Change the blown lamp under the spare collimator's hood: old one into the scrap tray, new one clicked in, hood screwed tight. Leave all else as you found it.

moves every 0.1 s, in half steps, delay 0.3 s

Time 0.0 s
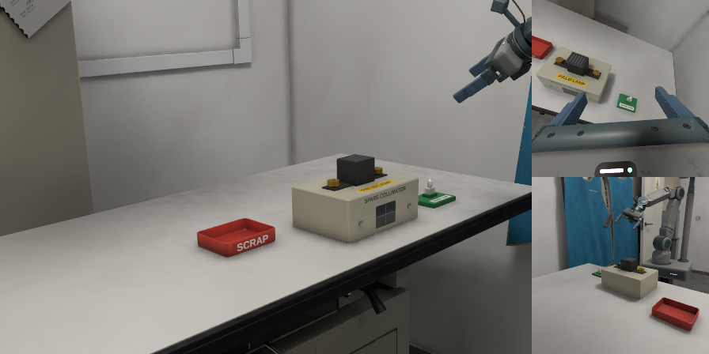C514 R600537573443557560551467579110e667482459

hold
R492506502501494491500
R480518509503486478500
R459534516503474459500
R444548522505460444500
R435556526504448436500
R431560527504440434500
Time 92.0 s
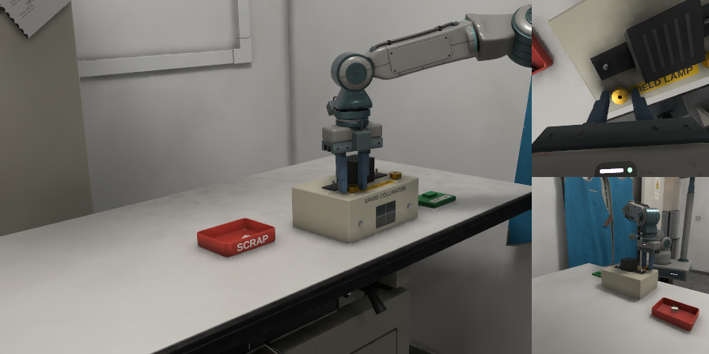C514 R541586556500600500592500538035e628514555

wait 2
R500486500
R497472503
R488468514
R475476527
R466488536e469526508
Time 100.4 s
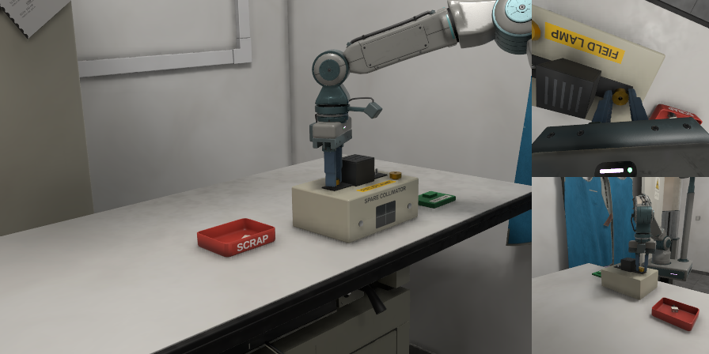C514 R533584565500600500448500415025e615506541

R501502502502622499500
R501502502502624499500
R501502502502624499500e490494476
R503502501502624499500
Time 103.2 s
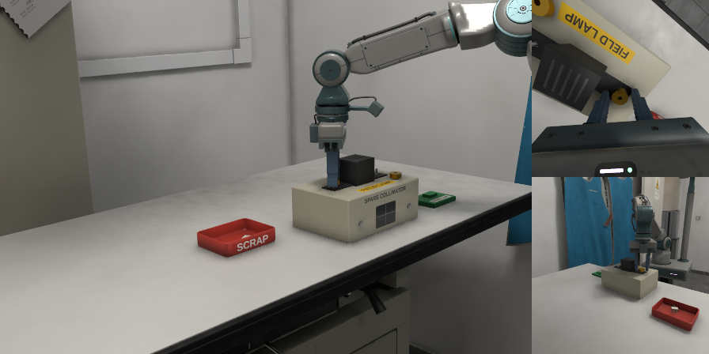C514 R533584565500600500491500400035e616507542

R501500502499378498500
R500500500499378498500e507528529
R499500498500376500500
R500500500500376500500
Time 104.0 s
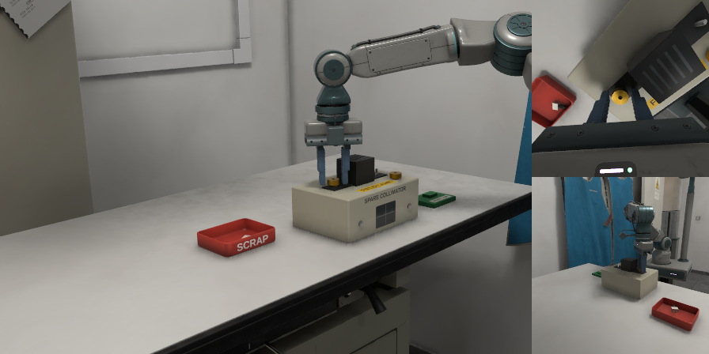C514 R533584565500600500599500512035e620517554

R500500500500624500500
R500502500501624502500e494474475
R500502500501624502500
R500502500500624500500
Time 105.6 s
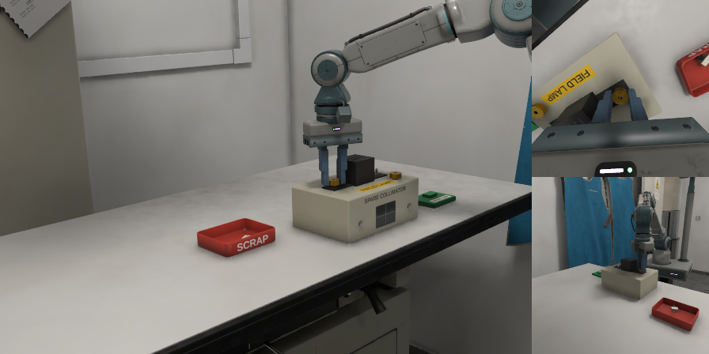C514 R532584565500600500401500487025e612504535

R500502500502624499500
R500502500503624501500
R500502500503606501500
R500502500500524500500
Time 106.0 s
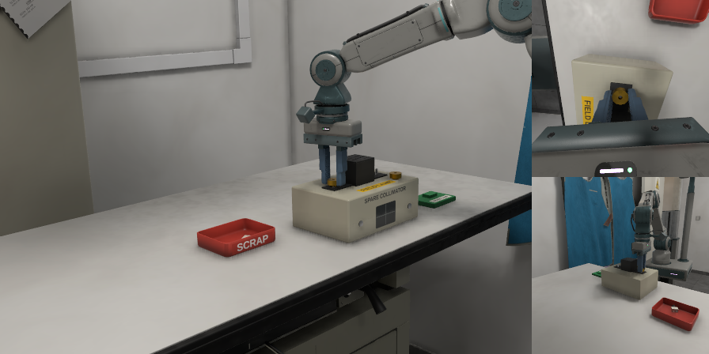C514 R532584565500600500428501569025e609502530

R500502500500434500510e510504518
R500502500500386500500
R500500500500376500500
R500498500500376500500
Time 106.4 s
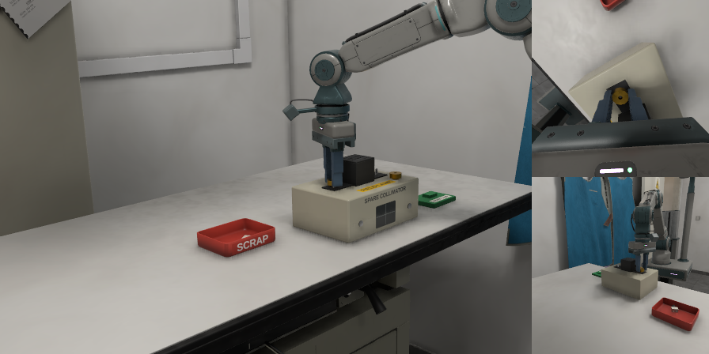C514 R532584565500600500463500593027e607501526

R500500500499376498500
R500500500499376498500e515512533
R498500501497376499500
R501498502498378501500
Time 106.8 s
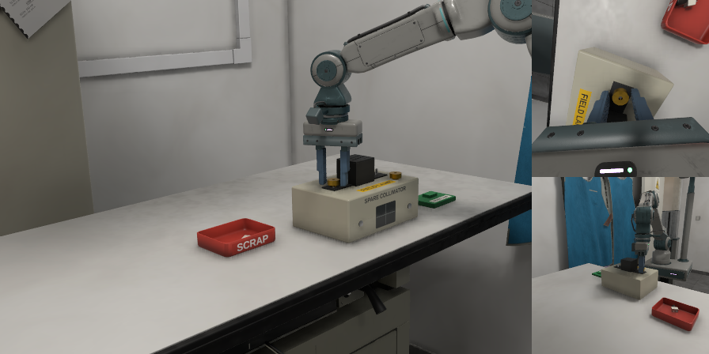C514 R532585565500600500405500530035e610502531

R500500500500378500500
R499500498500376500500
R500500500499376498500e512518532
R501500502499378498500
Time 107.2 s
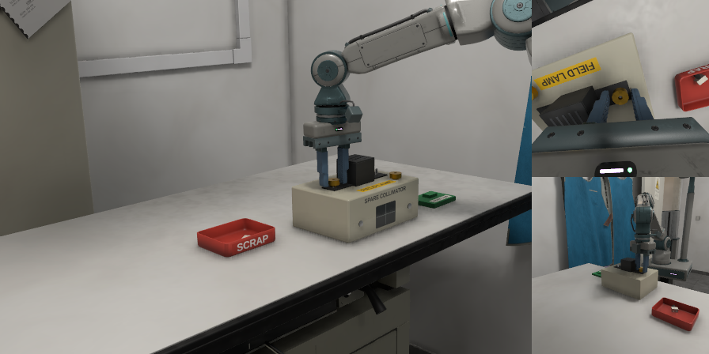C514 R532585565500600500417500445035e613505537

R501500502500378500500
R499500498500376500500
R501500497499376498500e512522532
R500500500499378498500
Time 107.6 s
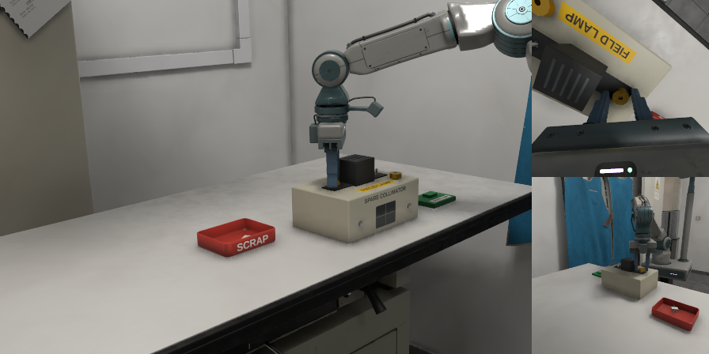C514 R533585565500600500491500400035e616508543

R501500502500378500500
R500500500500376500500e509526529
R500500500499376498500
R498500501499378498500
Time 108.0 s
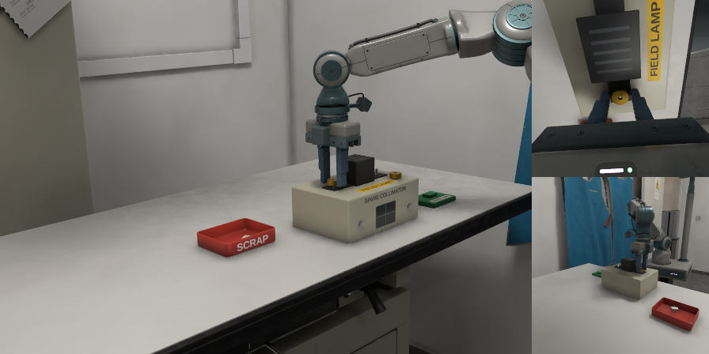C514 R533585565500600500572500431035e618512549

R499500498500386500500e506526523
R502500499500426500500
R501500502500472500500
hold
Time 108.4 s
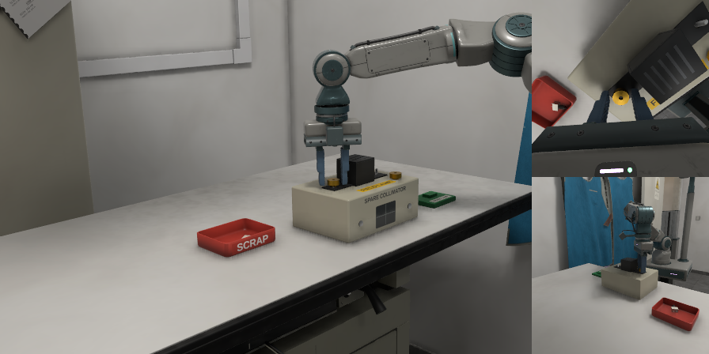C514 R533585565500600500599500512035e619517554

R499500498500500500500
hold
R500500500500508500480
R500500500500550500500
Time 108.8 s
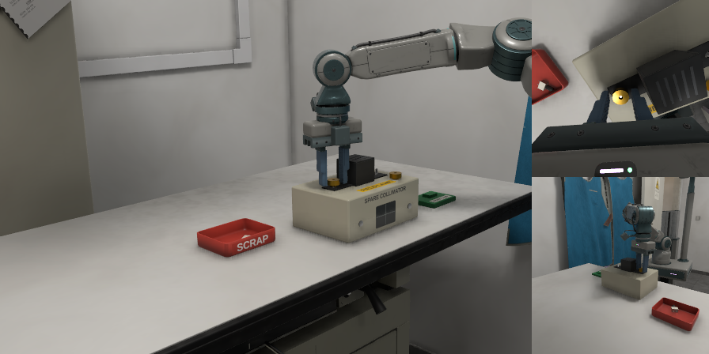C514 R533585565500600500594500534035e620520557

R500500500501594502500
R500500500501618502500e497474478
R501500502501624502500
R501500502501624502500
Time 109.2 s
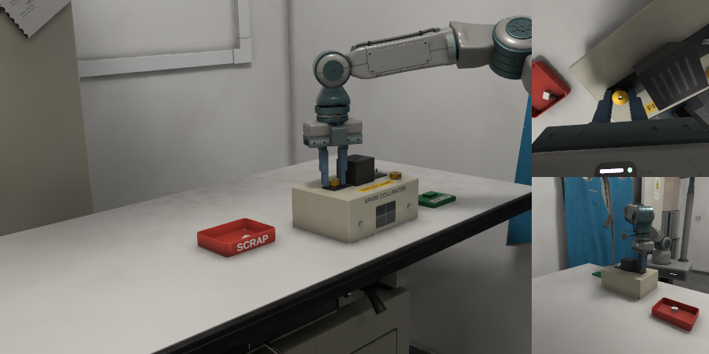C514 R533585565500600500599500511025e620519556

R501502502501624502500e493476473
R501502502501624502500
R500502500501624502500
R500502500502624499500e491480471
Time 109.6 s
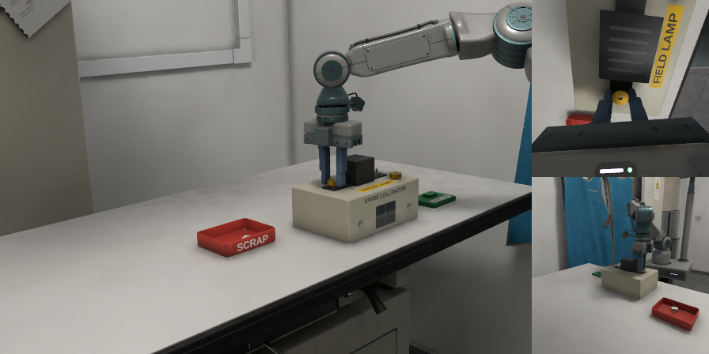C514 R533585565500600500571500430025e618513550

R500502500502622499500
R501502502502622499500
R501502502502624499500
R501502502502624499500e489484472
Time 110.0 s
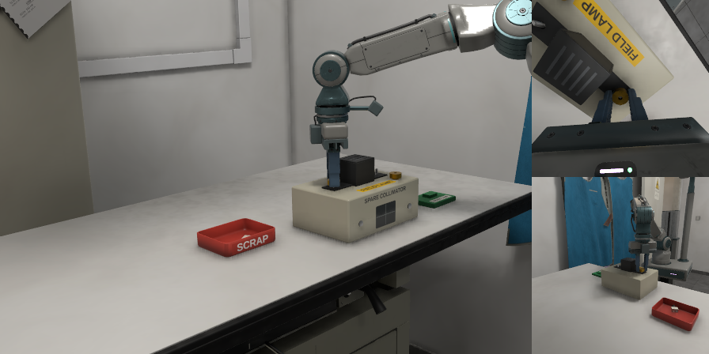C514 R533585565500600500489500401025e616509544

R501502502502624499500
R501502502502624499500
R501502502502624499500
R501502502502622499500e489492474
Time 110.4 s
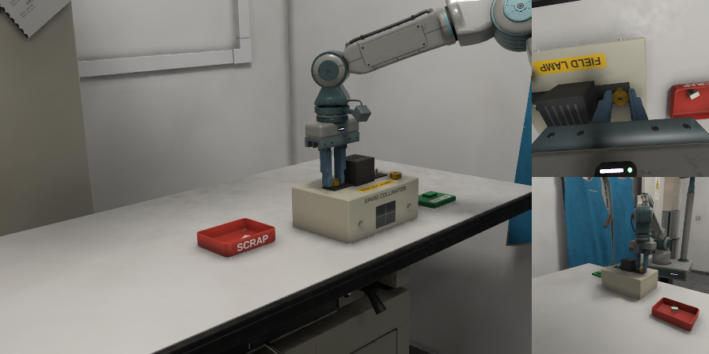C514 R532585565500600499416500446025e614505538

R500502500502622499500
R501502502502624499500
R501502502502624499500
R501502502502624499500e489494478
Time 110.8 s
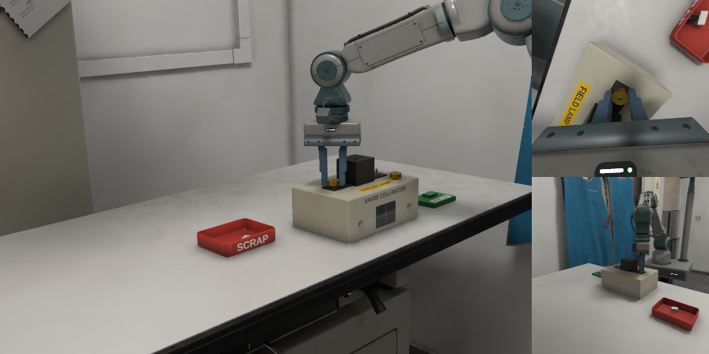C514 R532585565500600499405500532025e611503533

R501502502502606499500
R501502502502524499500
R501502502502434499510
R501502502500386500500
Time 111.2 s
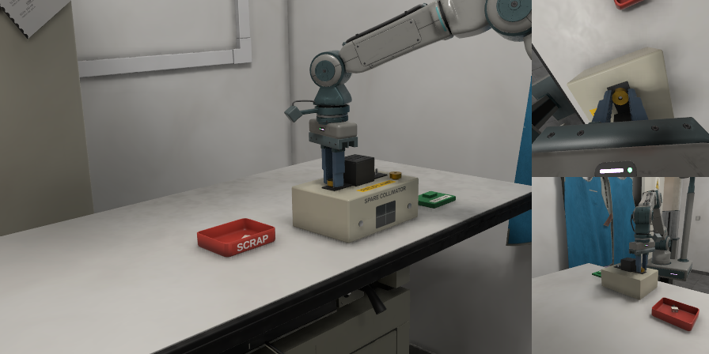C514 R532585565500600499465501594025e608501527

R499500498500376500500
R499498498500376500500e516508529
R500500500500376500500
R501500502499376498500
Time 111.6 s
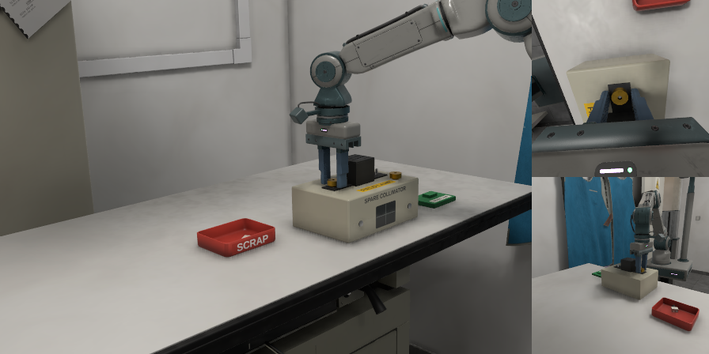C514 R533585566500600500428500569035e609502528

R500498500499376498500
R500498500500376500500e514512531
R500500500498376501500
R500500500499378498500
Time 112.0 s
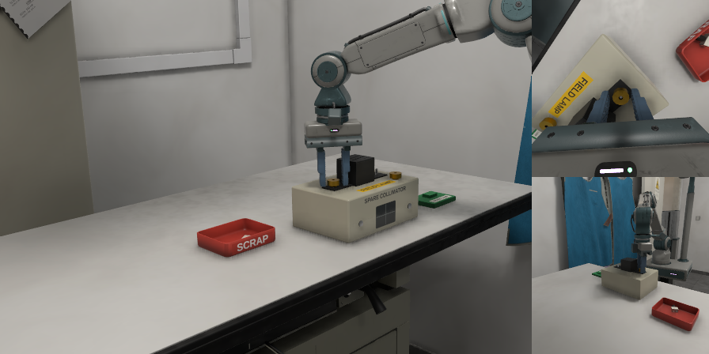C514 R533585565500600500401500486035e612503534

R500500500499378498500
R500500500500376500500e512518532
R501500502500376500500
R500500500500378500500
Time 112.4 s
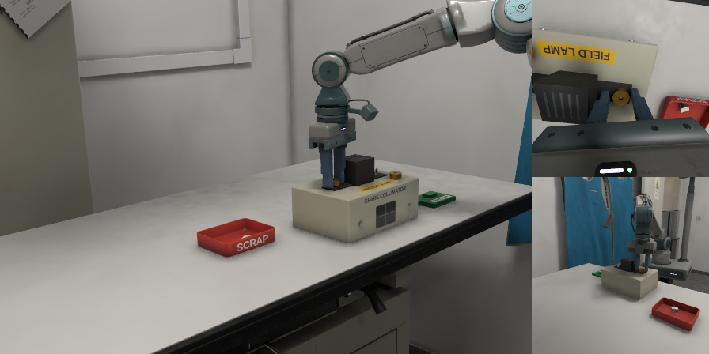C514 R533585565500600500449500414035e615506540

R499500498499378498500e510522530
R500500500499376498500
R500500500499376498500
R499500498500378500500e509526529
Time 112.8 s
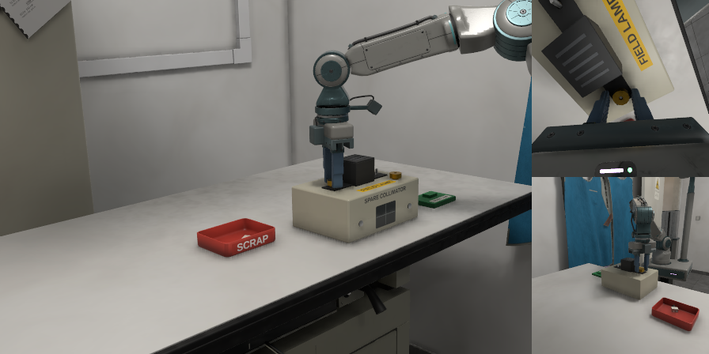C514 R533585565500600500535500406035e617510546

R500500500500378500500
R501502502500378500500
R500500500500392500480
R499500498500476500500e501508508
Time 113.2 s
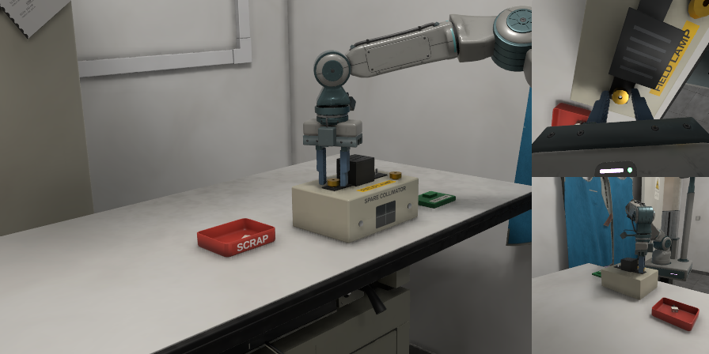C514 R533585565500600500595500468035e619515552

R500500500500566500500
R500500500500614500500
R500500500500624500500
R500500500500624500500e493478473
